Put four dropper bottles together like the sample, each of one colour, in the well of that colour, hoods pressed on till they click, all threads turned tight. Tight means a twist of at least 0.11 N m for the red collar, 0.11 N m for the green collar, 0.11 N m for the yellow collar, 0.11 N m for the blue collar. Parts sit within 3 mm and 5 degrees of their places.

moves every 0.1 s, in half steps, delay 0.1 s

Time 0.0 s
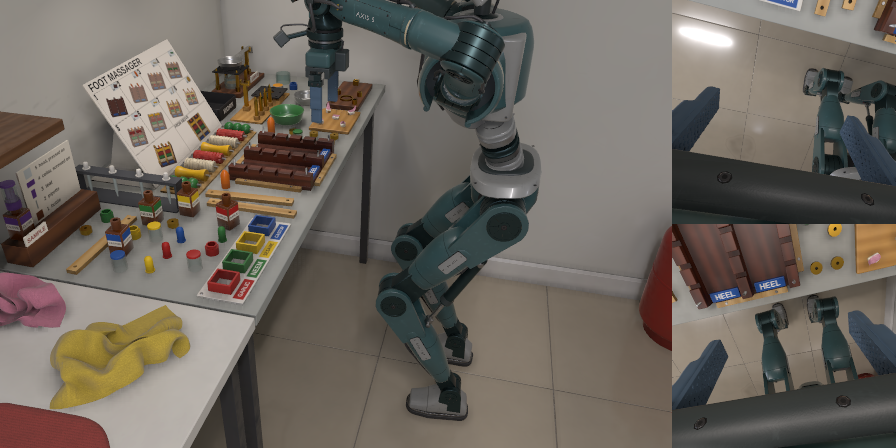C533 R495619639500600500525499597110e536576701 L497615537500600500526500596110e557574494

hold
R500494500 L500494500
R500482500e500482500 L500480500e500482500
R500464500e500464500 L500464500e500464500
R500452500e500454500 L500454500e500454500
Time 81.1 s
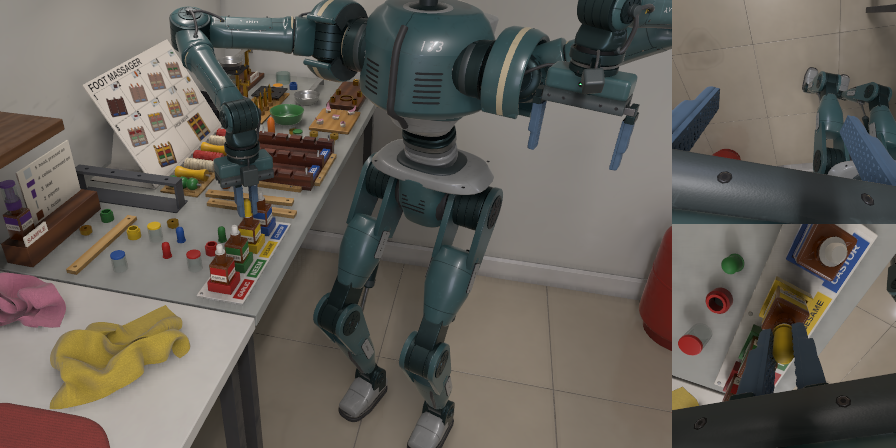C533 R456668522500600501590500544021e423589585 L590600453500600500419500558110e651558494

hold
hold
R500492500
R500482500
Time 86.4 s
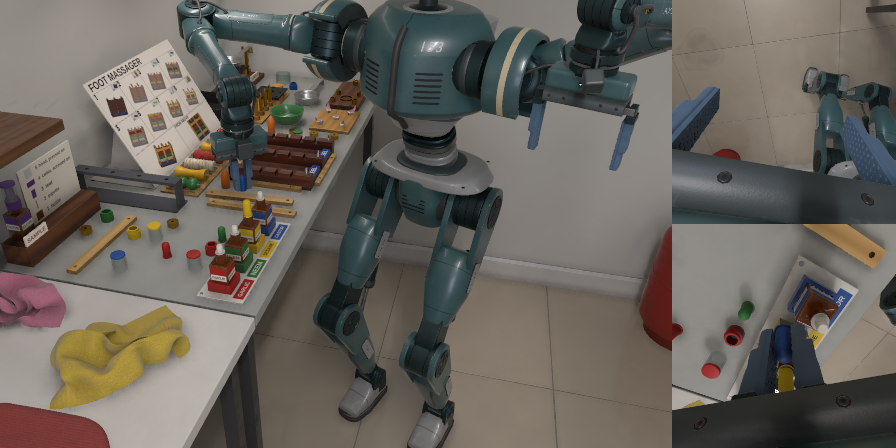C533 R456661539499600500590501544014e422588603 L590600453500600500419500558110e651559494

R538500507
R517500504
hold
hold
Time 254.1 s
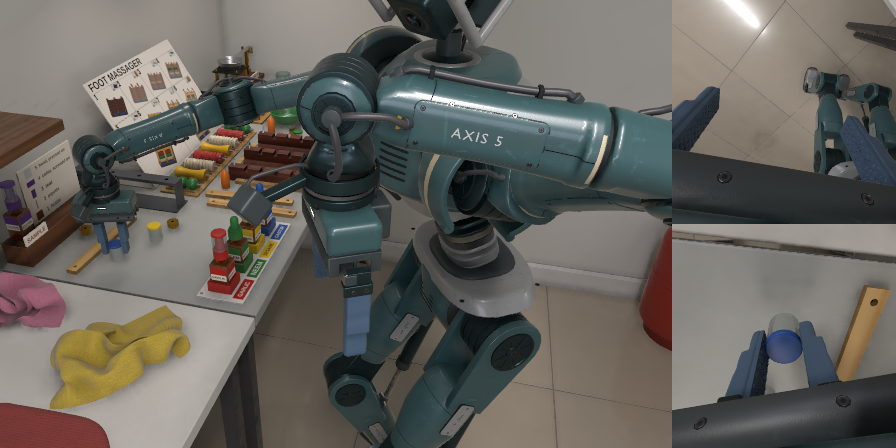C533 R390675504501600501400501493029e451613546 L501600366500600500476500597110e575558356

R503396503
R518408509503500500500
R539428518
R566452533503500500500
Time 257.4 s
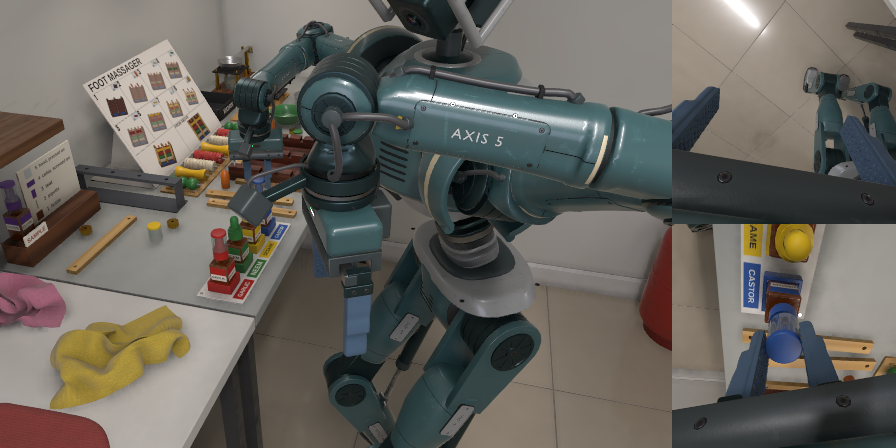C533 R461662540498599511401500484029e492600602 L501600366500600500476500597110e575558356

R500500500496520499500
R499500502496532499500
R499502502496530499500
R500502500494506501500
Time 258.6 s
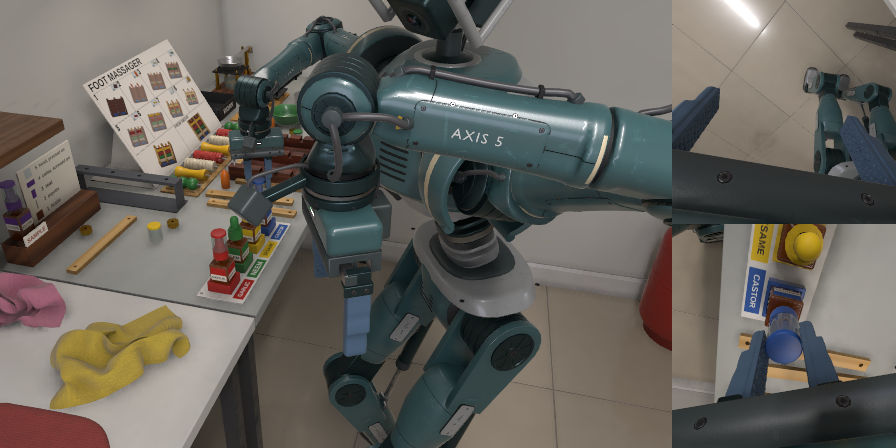C533 R461662540500600501402500480029e497598604 L501600366500600500476500597110e575558356

R500506500
R500512500
R500516500
R500522500
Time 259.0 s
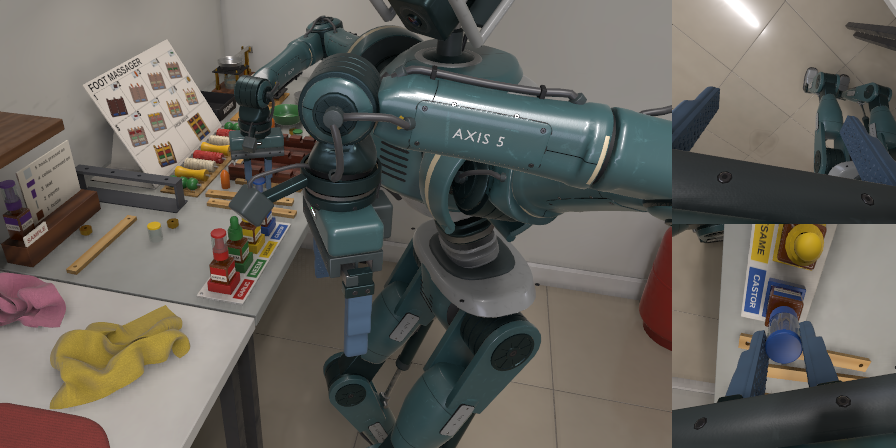C533 R461662540500600501402500479028e497598604 L502600365500600500476500597110e575558356

R499526502
R499528502
hold
R500528500
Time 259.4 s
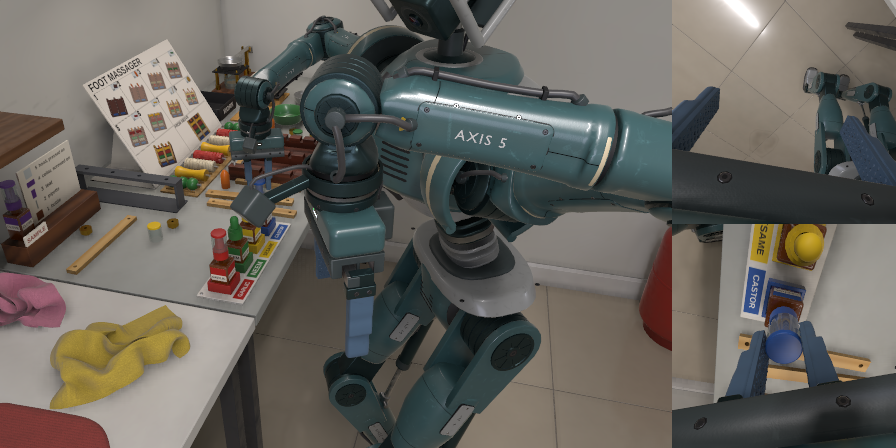C533 R461663540500600501402500479029e497598604 L502600365500600500476500597110e575558356

hold
hold
R499528502
R499530502
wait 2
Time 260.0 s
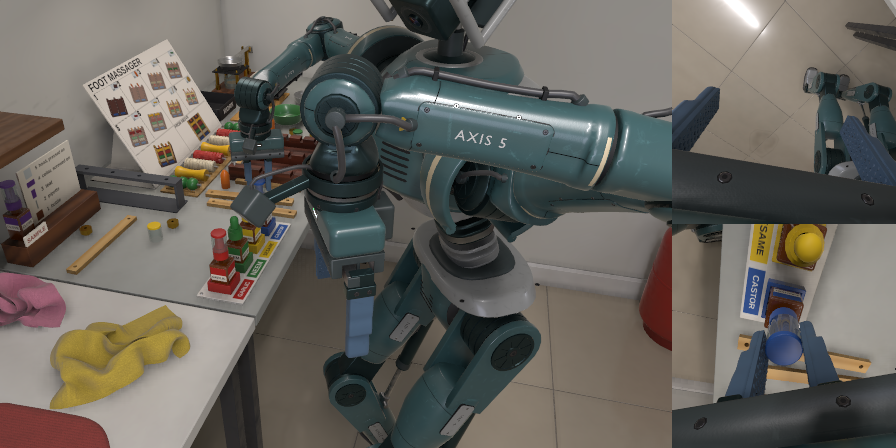C533 R461663540500600501402500479028e497599604 L502600365500600500476500597110e575558356

hold
R499528502
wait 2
R499502502
R499502502500502500514
R500502500
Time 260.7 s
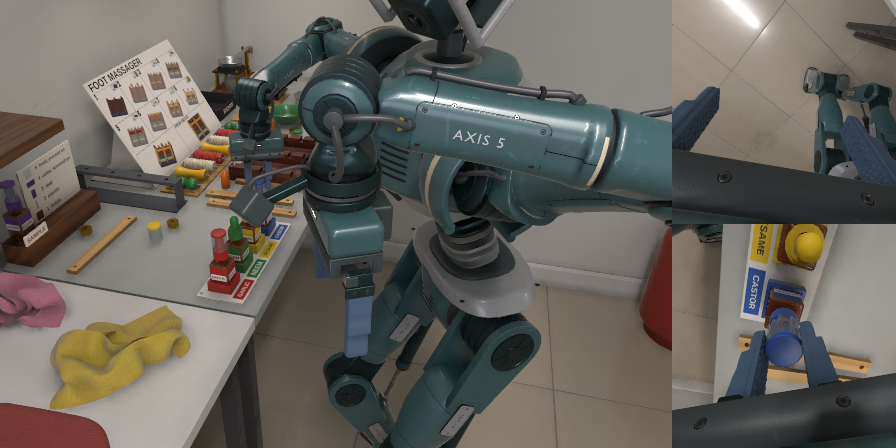C533 R460664540500600501402500480034e497599604 L501600366500600500476500597110e575558356

R503500500500500500500
hold
R500498500
R500488500500502500500
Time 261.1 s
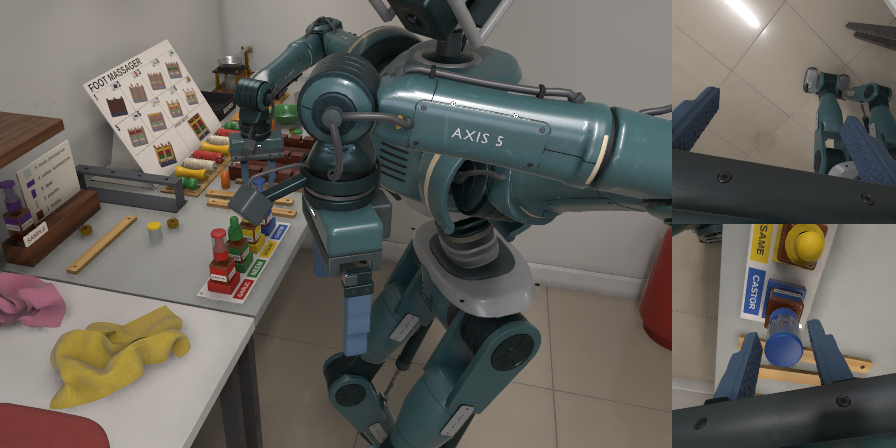C533 R461664540500600501402500480042e497599604 L501600366500600500476500597110e575558356

R500472500500504500500
R501452508500506500500
R502440520500508500500
R506450551500510500500
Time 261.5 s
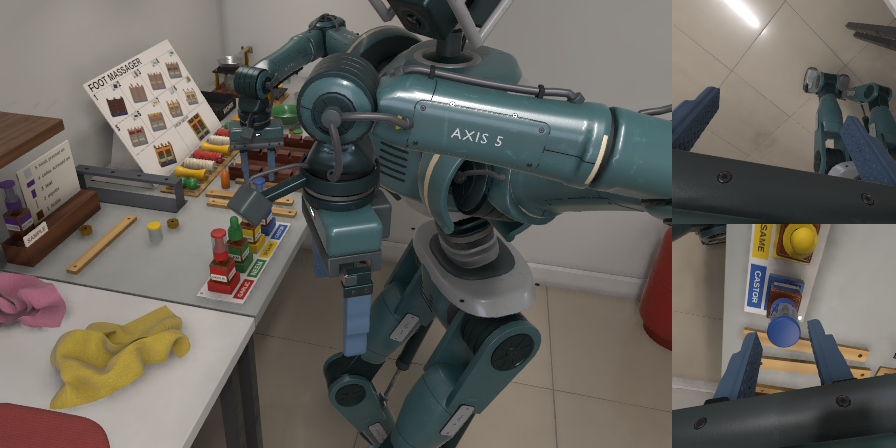C533 R461654542500600501401500484042e500596605 L501600366500600500476500597110e575558356

R511468583500512500500
R514488601498512499500
R515502607498512499500
R514510611500514500500e594470501
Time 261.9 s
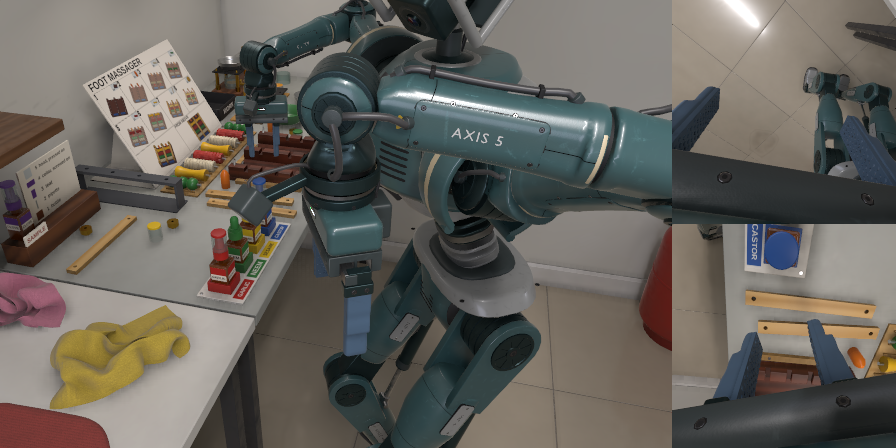C533 R463650562501600500400500493042e521587609 L501600366500600500476500597110e575558356

R514514611503514500500
R515514609503514500500
R515514609500514500500
R515514609500514500500e547488492
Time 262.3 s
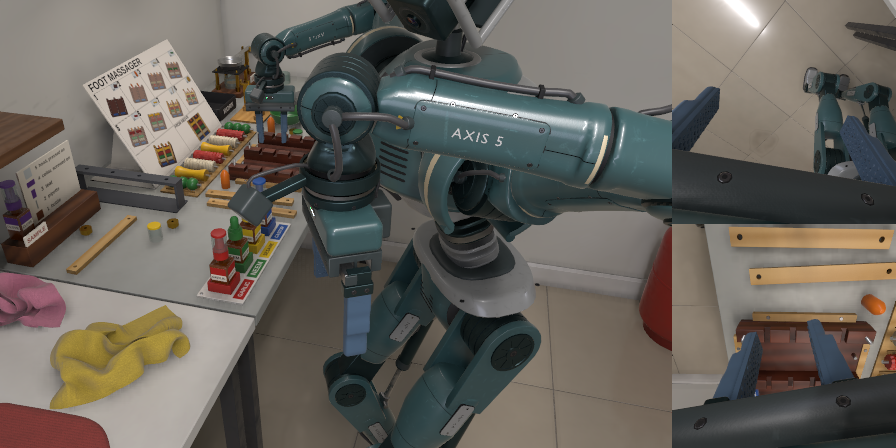C533 R466653586501600500400501504042e536582608 L501600366500600500476500597110e575558356

R515514609500512500500e533496493
R514514611500512500500e522496495
R515512609501514498500e512498497
R515512609503514500500e506502499
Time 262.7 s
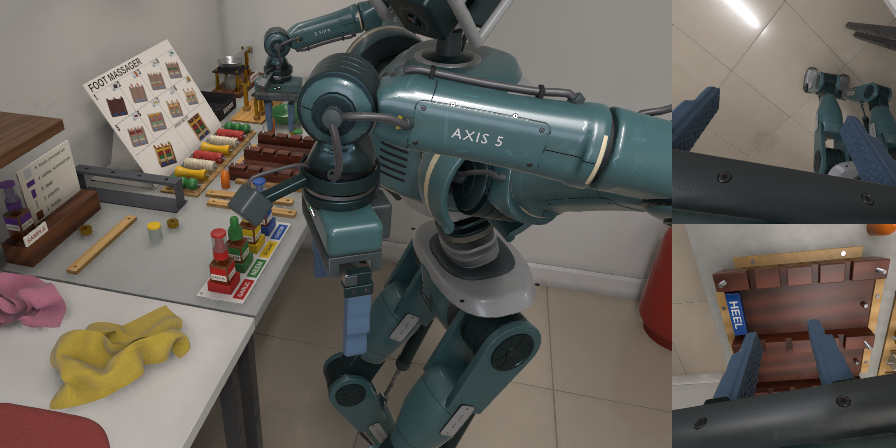C533 R469656609501600499401501513042e541581607 L501600366500600500476500597110e575558356

R513514608502514501500e499506502
R513514608500514500500e489510504
R515514609501514498500e483512505
R513514608501514498500e471514507
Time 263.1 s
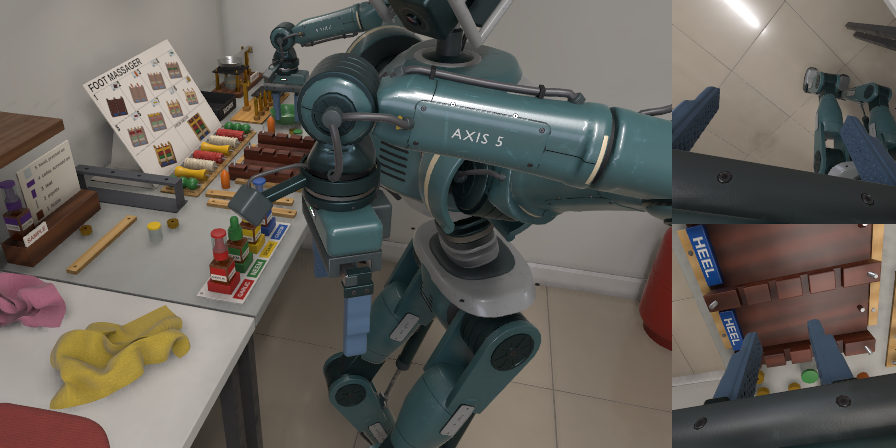C533 R472659633501600499403501524042e539583608 L501600366500600500476500597110e575558356

R513518608502514501500e465516508
R513528605502512501500e454522509
R512540597501512498500e441532509
R506558569501512498500
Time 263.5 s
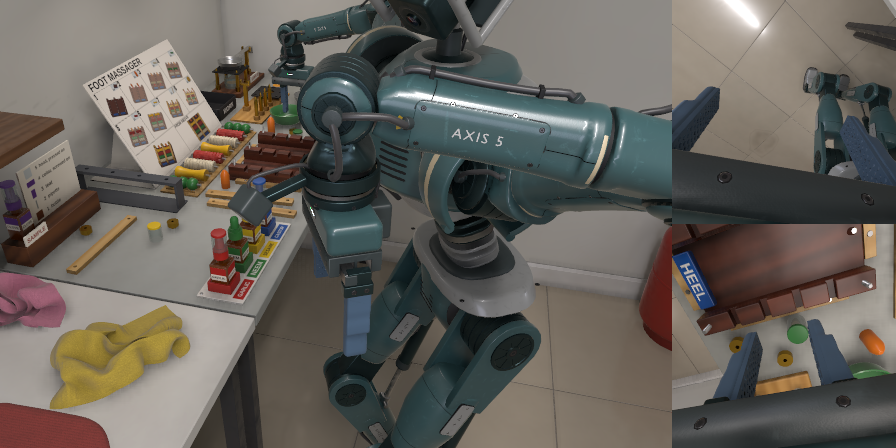C533 R475665655501600499406502533042e529588609 L501600366500600500476500597110e575558356

R503566541502510501500
R501554518502508501500
R501536506
R500520500501502498500
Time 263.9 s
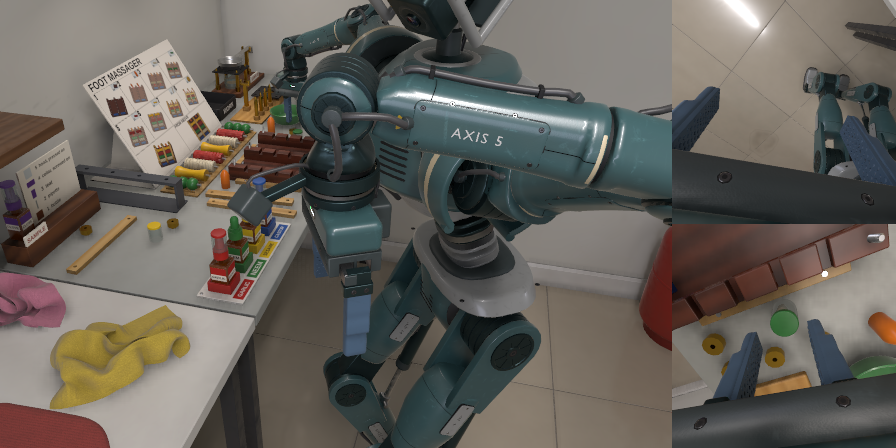C533 R476676661501600499408501539042e521593610 L501600366500600500476500597110e575558356

hold
hold
hold
R502512501
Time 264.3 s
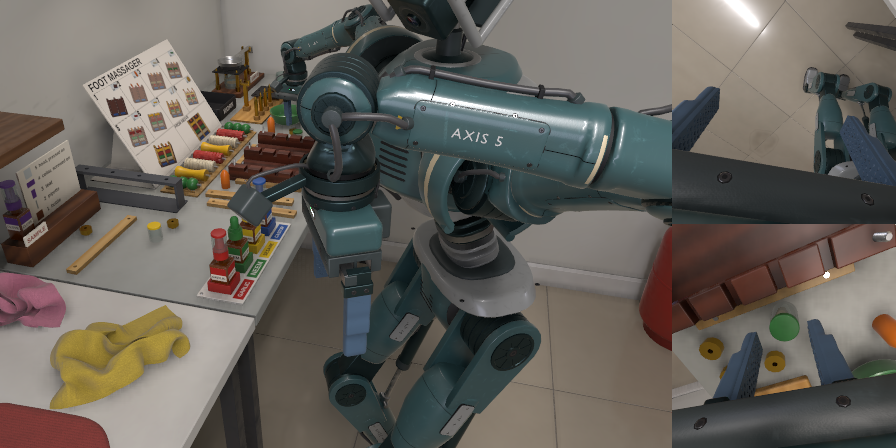C533 R476677661502600499408502539042e521593610 L501600366500600500476500597110e575558356

R500528503
R499538502
R500538500
R502526501
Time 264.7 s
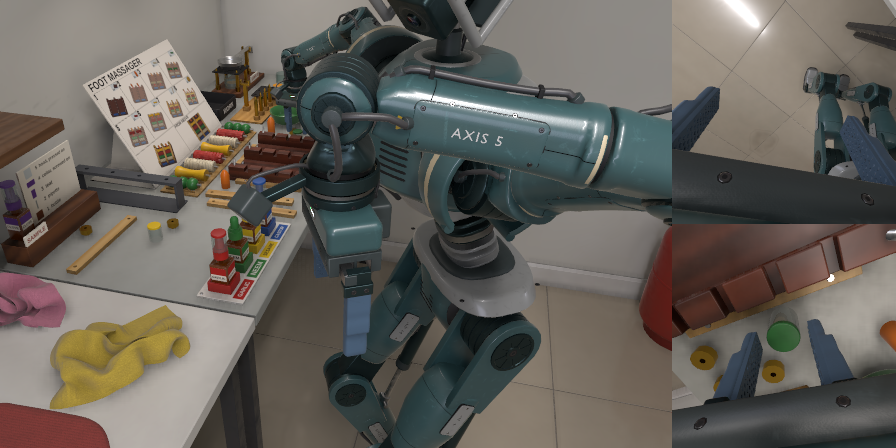C533 R476684661502600499408502539042e516595609 L501600366500600500476500597110e575558356

R500514500
hold
hold
R500500500500500500481
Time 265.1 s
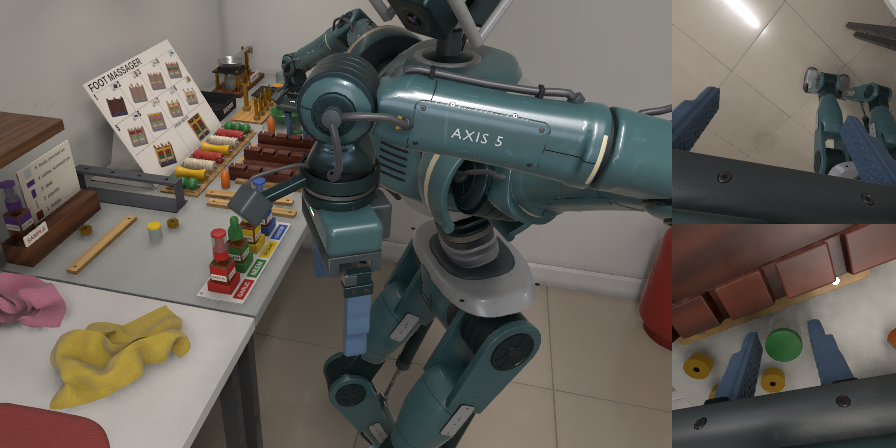C533 R476686661502600499408502539042e515595609 L501600366500600500476500597110e575558356

hold
hold
hold
R500498500
R500486500500500500494
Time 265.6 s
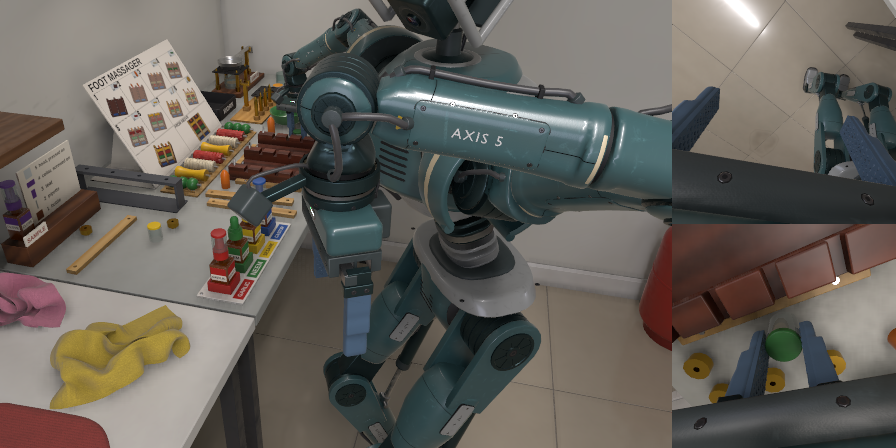C533 R476686661502600499408502539029e515595609 L501600366500600500476500597110e575558356

R500472500
R500444500
R500418500e546480501
R502400501e547480499
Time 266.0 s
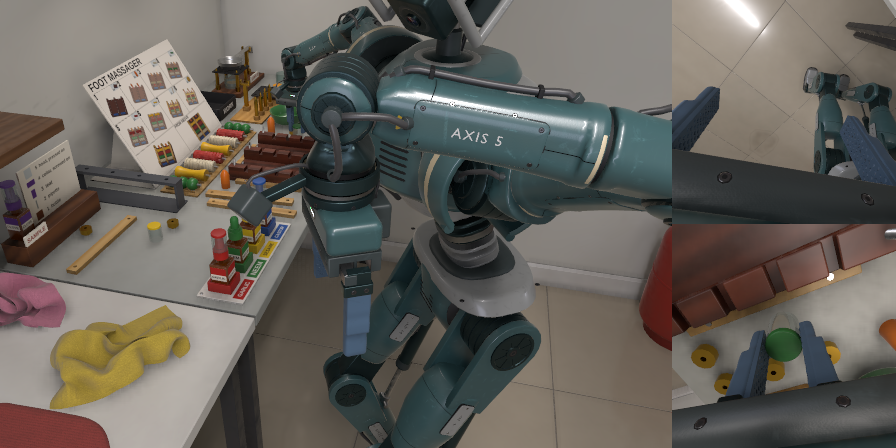C533 R476677661502600500408502539028e522592610 L501600366500600500476500597110e575558356

R500394497500496500500
R498404486500492500500
R497420469500490500500
R490442438500488500500
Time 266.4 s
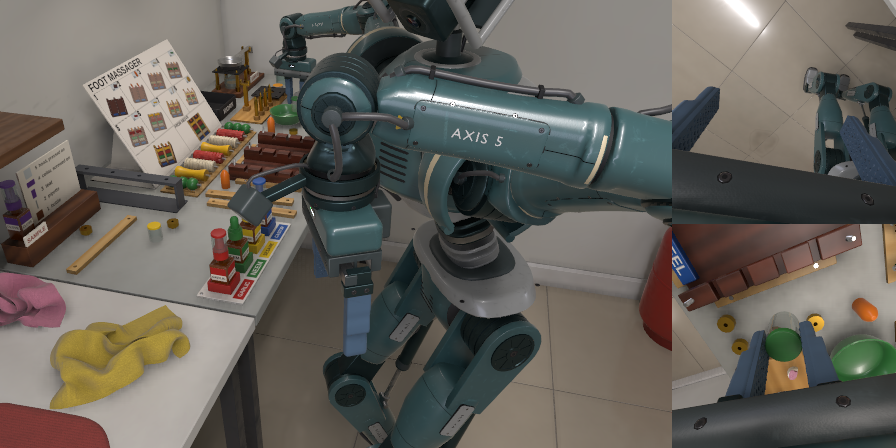C533 R476656660501600500407501536028e530586609 L501600366500600500476500597110e575558356

R484462411500486500500e550480492
R483482394500484500500e546482491
R482494391500486500500e535486492
R482500388501486498500e526490493
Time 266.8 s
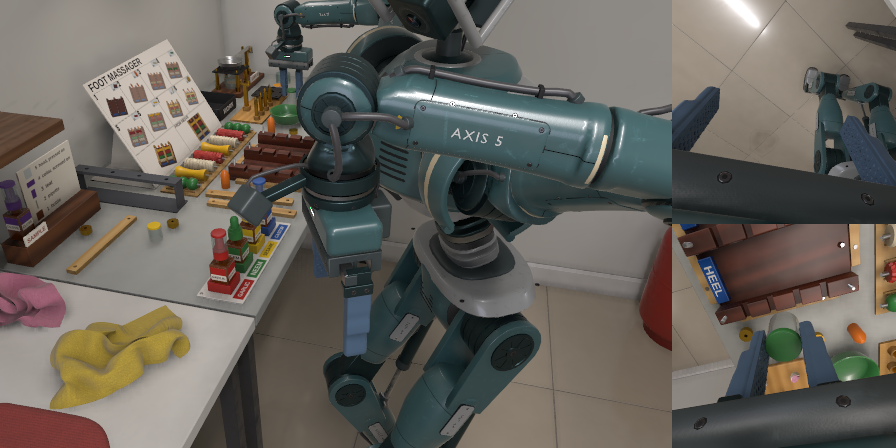C533 R473649640501600502403501525028e540582607 L501600366500600500476500597110e575558356

R480500387500484500500e517494495
R480502387500484500500e507496498
R482502388500486500500e497498500
R481502390500486500500e488500503
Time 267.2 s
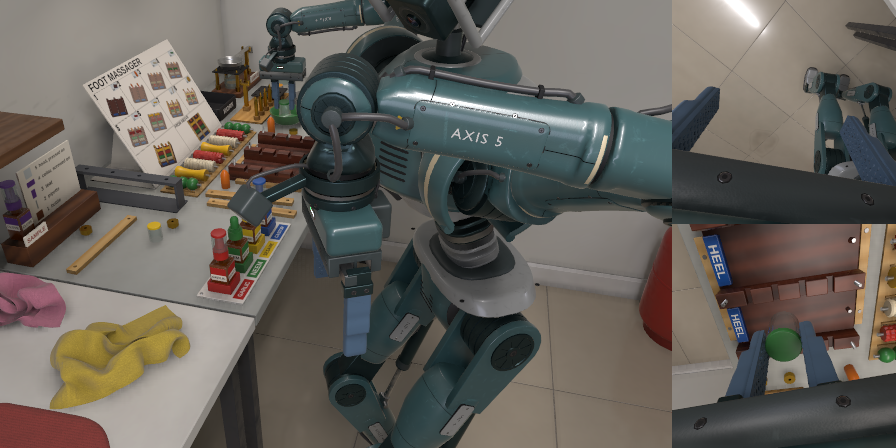C533 R469648616501600504401501515028e542581607 L501600366500600500476500597110e575558356

R481502390500486500500e481502505
R482502388500486500500e469506506
R482502388500484500500e460512509
R482500391501484498500e450518511
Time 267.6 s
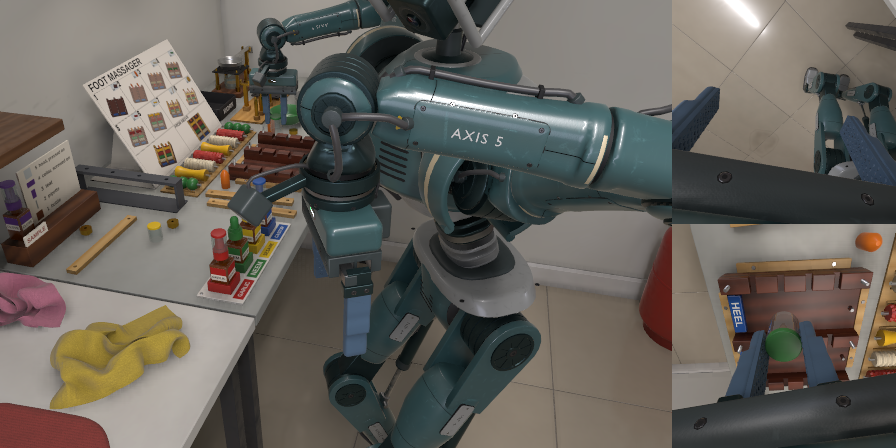C533 R465649593501600505400500504028e536582608 L501600366500600500476500597110e575558356

R481500390500486500500
R482502388500486500500
R481500390502484501500
R482500391503484500500
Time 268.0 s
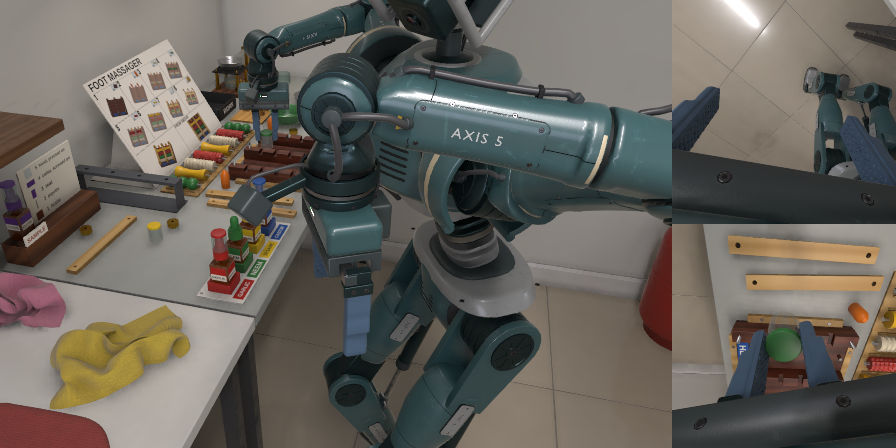C533 R462649569500600507400500493028e519587609 L501600366500600500476500597110e575558356

R484500389501486498500
R481500390500486500500
R481500390500486500500
R482502388502486501500
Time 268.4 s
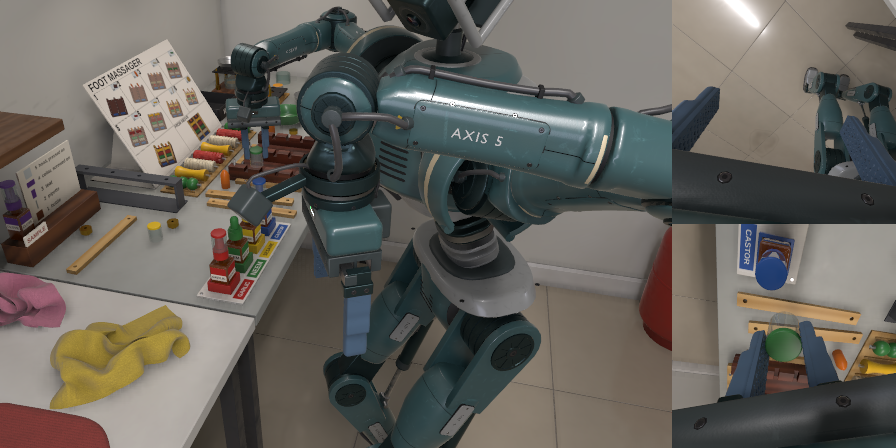C533 R458649545499600508402500482028e494598603 L501600366500600500476500597110e575558356

R481500390502484501500e381540428
R482500391502484501500
R482500391502486501500
R484506398500486500500
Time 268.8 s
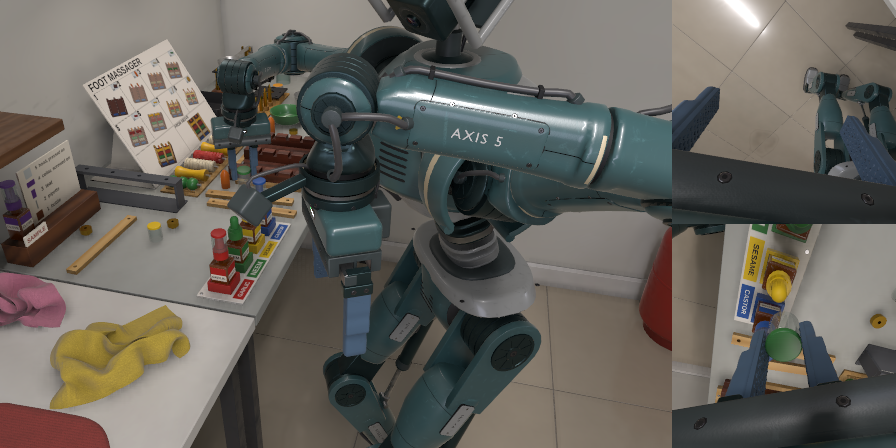C533 R454649521497599510404500471028e470606585 L501600366500600500476500597110e575558356

R486512412500488500500e435504417
R491518441502490501500e460494447
R495522471
R499516492
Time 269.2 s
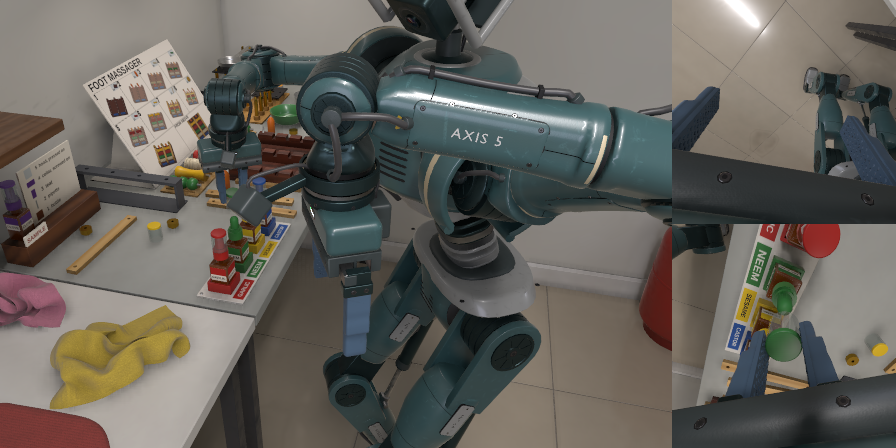C533 R452652505496599511407500463028e460607573 L501600365500600500476500597110e575558356

hold
R500500500
hold
R500502500
R501516498500506500500
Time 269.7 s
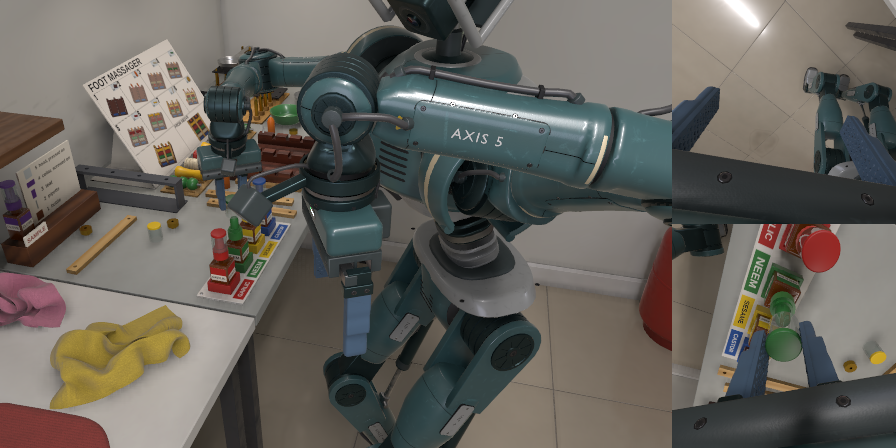C533 R451653505496599510407500463028e461608573 L501600366500600500476500597110e575558356

R501530498500514500500
R500534497500518500500
R501530498498516499500
R500520500
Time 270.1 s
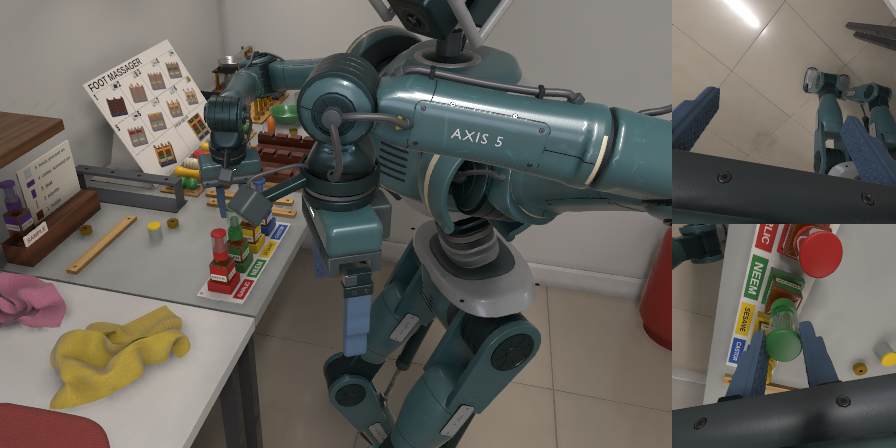C533 R452659504497599511404500472028e461611573 L501600366500600500476500597110e575558356

R499510502
R499504502502486501500
R499504504500472500500
R499504504500466500500
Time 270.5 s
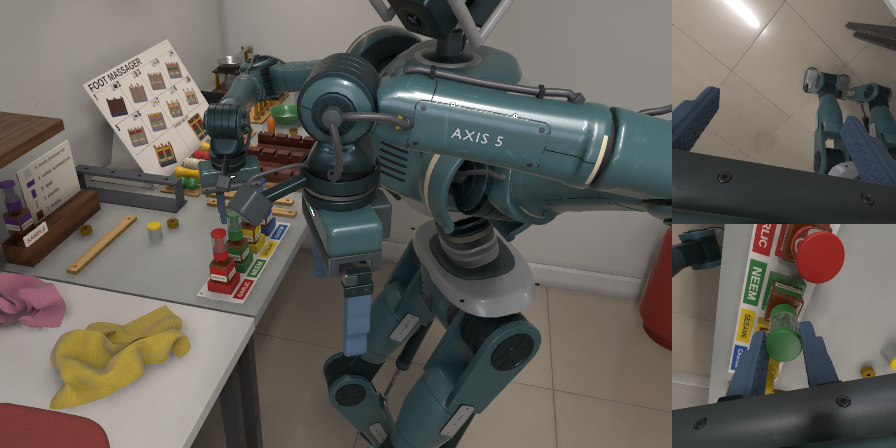C533 R452661504497599510405500468028e462611573 L501600366500600500476500597110e575558356

R499504504497470500500
R497506503497494500500
R497506503496520499500
R497506503497532497500
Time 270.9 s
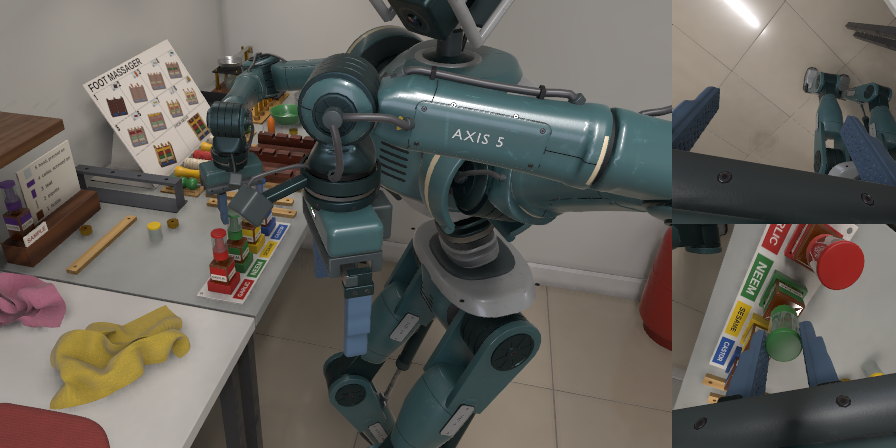C533 R452661504497600508409500458028e463611575 L502600366500600500476500597110e575558356

R497506503496530499500
R499506502496506499500
R500508500494480498500
R500510500493468497500
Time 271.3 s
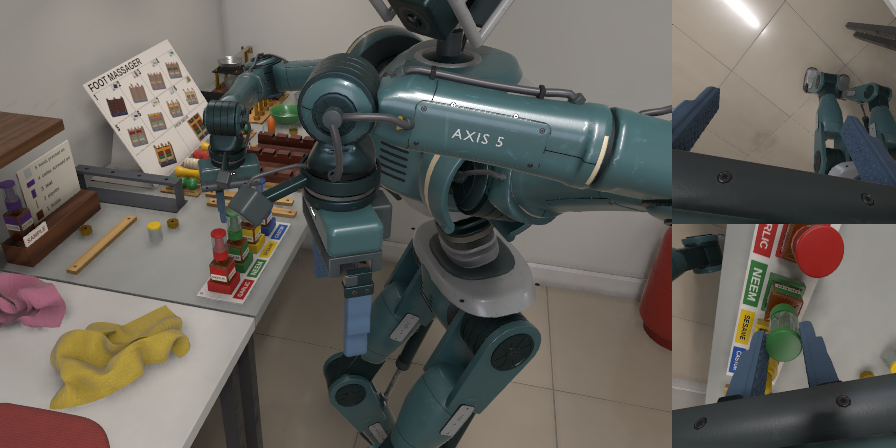C533 R451661505499600505405500468028e464612576 L502600366500600500476500597110e575558356

R499510502491466498500
R499512502494478498500
hold
hold
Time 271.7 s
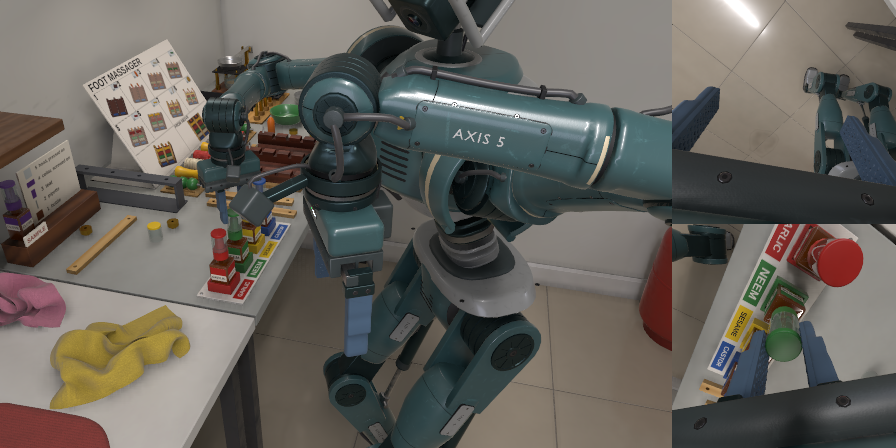C533 R452661505501600500413501451028e465611578 L502600366500600500476500597110e575558356

R499502502
R499494502502502501500
R500486500511514506500
R503482497518524509500e474486469
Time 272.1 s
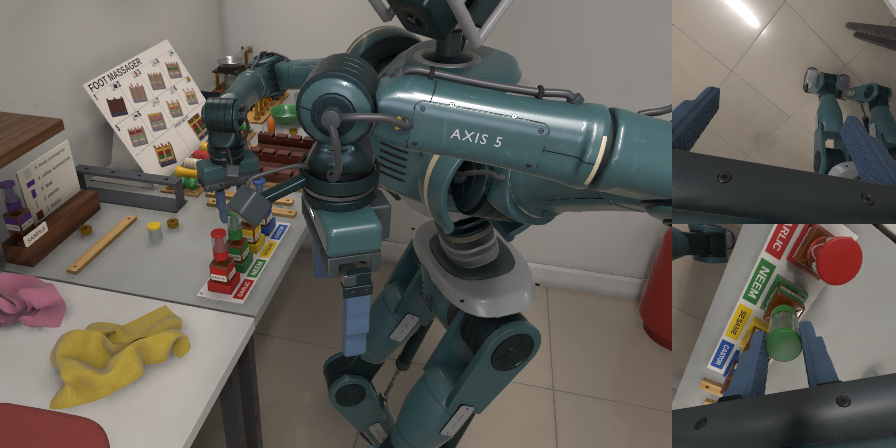C533 R451660505499600503411501455028e464611577 L501600366500600500476500597110e575558356

R501488496514518508500e480490474
R498496499505508504500
hold
hold
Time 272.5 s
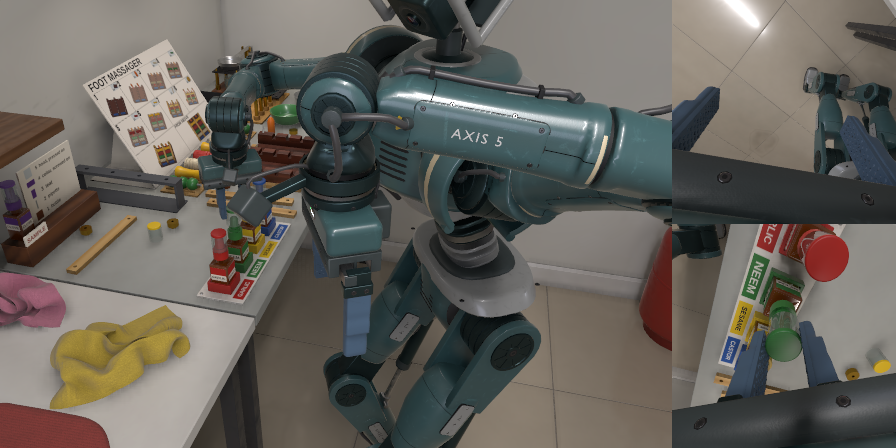C533 R451658504496599510407500463028e461610573 L501600366500600500476500597110e575558356

R502508501501514498500
R502516501501526498500
R500516500500520500500
R500510500500504500500
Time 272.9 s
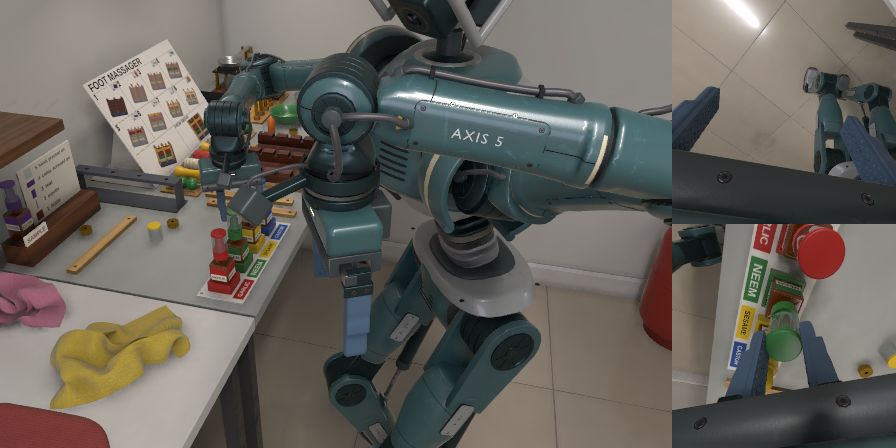C533 R452661505498599510403500475028e462611573 L501600366500600500476500597110e575558356

R500506503500486500500
R499502504500472500500
R499504504500466500500
R499504502498470499500
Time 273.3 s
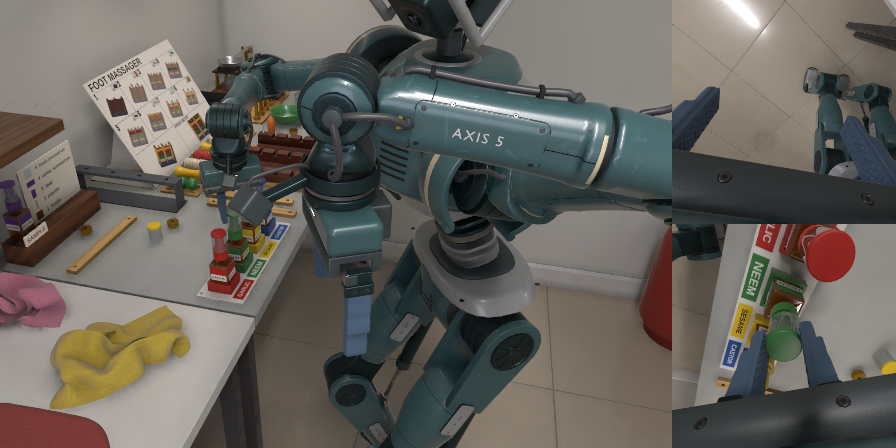C533 R451661505496599510409500459028e462611574 L501600366500600500476500597110e575558356

R500502500496494499500
R500500500496520499500
R499500502496532499500
R499500502494530498500
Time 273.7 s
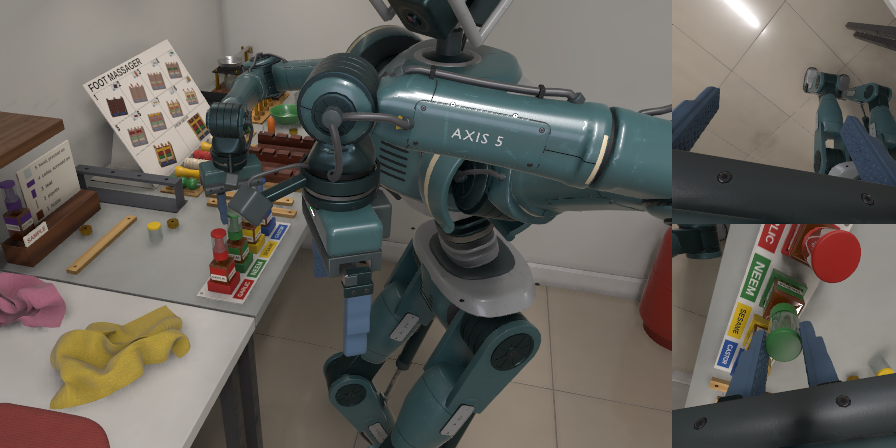C533 R451662505497600507406500466028e463612575 L501600366500600500476500597110e575558356

R500500500494506498500
R500502500496480499500
R500504500494468498500
R500504500493468497500
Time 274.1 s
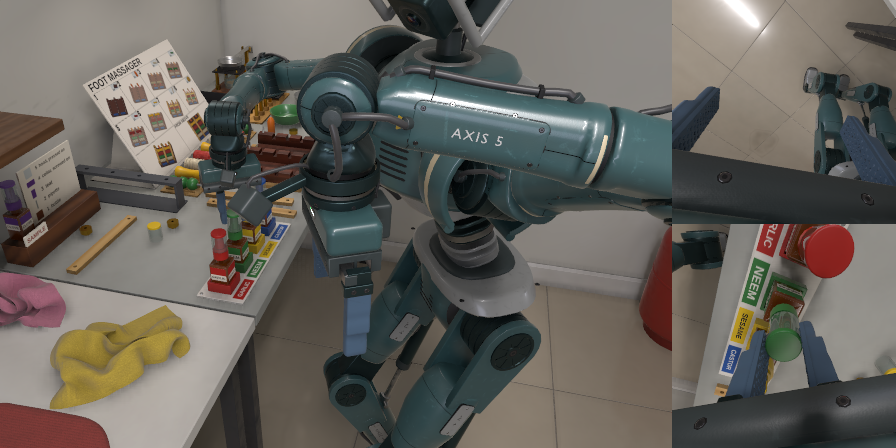C533 R451662505499600503409500459028e465612578 L501600366500600500476500597110e575558356

R500502500495480496500
R500502500498492499500
R500502500
hold
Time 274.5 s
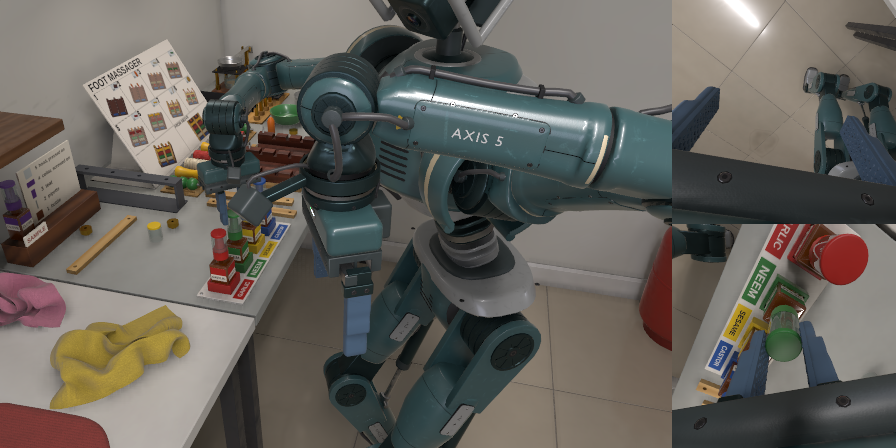C533 R451662505500600500413500451028e465611579 L501600366500600500476500597110e575558356

R500502500500500500490
R500508500
R500514500
R500520500
R500524500
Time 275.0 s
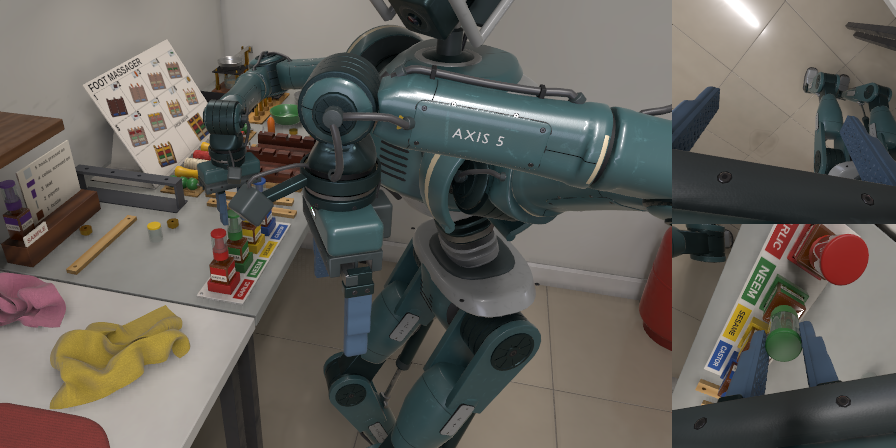C533 R451662505500600500413500451028e466612579 L502600366500600500476500597110e575558356

R502528501
R502530501
R500530500
R502532501
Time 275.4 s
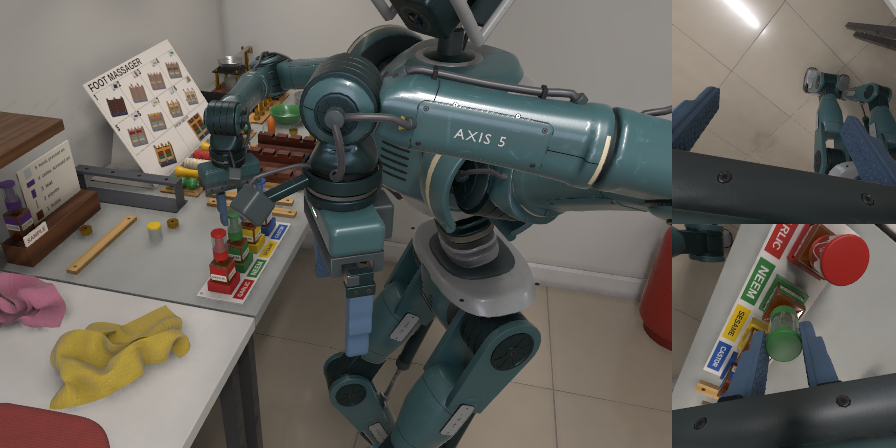C533 R451662505499600501413500451028e465612578 L502600366500600500476500597110e575558356

hold
hold
hold
R502534501
hold
R502532501
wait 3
R499502502
R502504501501500498515
hold
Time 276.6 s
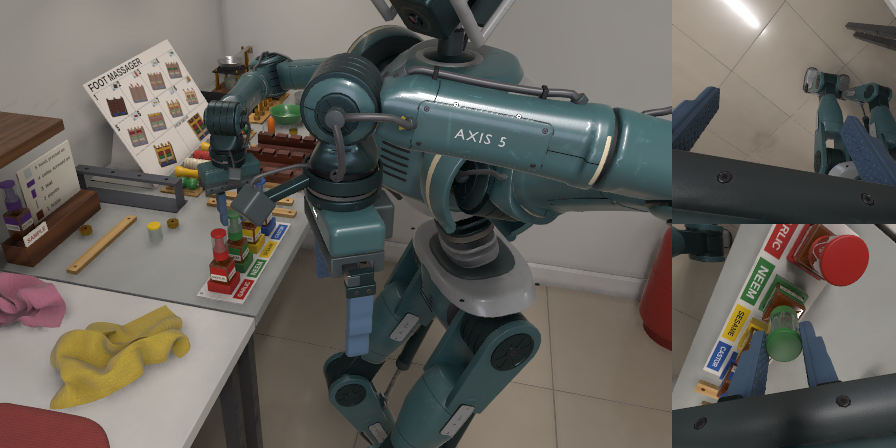C533 R451662505500600500413500451028e465612579 L501600366500600500476500597110e575558356

hold
hold
R500498500
R500490500
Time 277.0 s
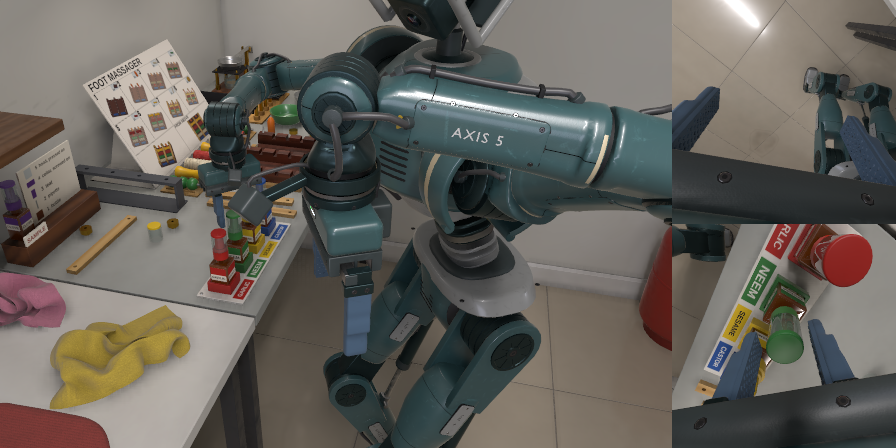C533 R451663505500600501413500451043e465612578 L501600366500600500476500597110e575558356

R499476502
R496460502
R491450505
R473462514500500497500
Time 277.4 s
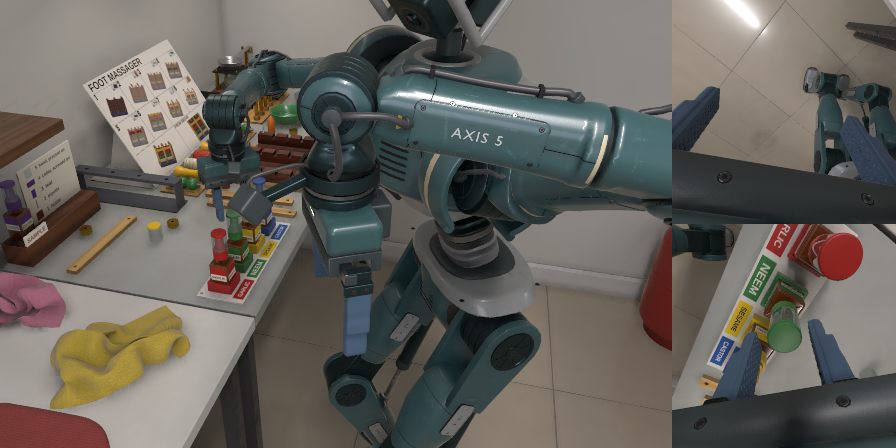C533 R451656506500600501413500451043e465609579 L501600366500600500476500597110e575558356

R454482525
R436510536
R423530541
R421544544
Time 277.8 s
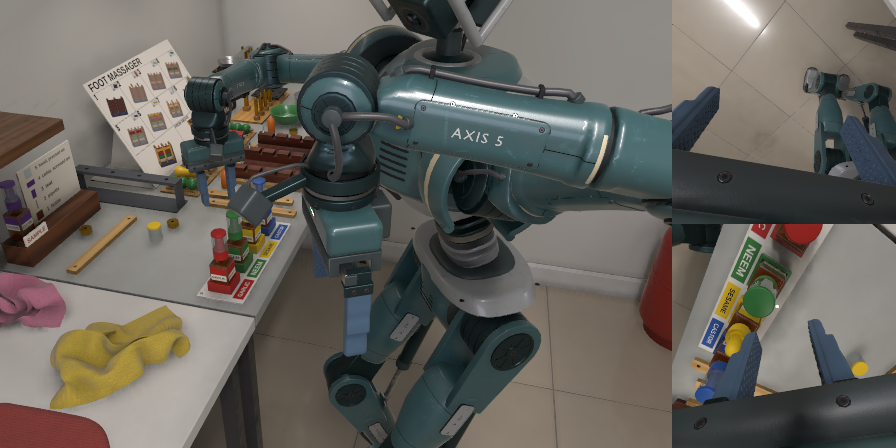C533 R440655512501600501413501451043e466608581 L501600366500600500476500597110e575558356

R421548544
R422550543
R422550543
R421548541
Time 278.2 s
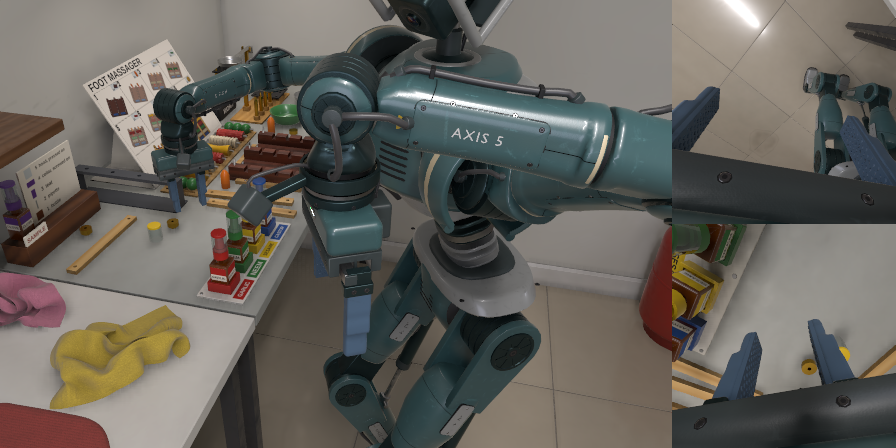C533 R423665521502600501413502451043e467611580 L501600366500600500476500597110e575558356

R423548541
R430544536
R439538531
R457528522
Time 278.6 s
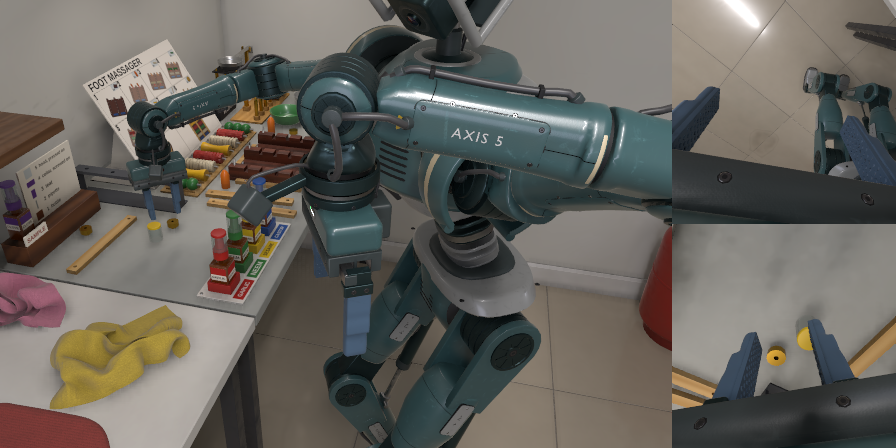C533 R407674529502600501413502451043e464614575 L501600366500600500476500597110e575558356

R473518514
hold
hold
R500500500
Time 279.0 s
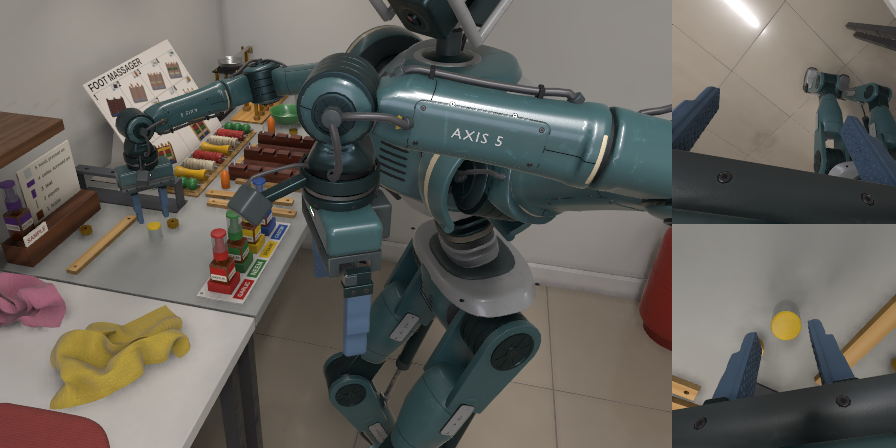C533 R402678532502600501413502450043e463614574 L501600366500600500476500597110e575558356

R499500502501500498500
hold
hold
R500514497
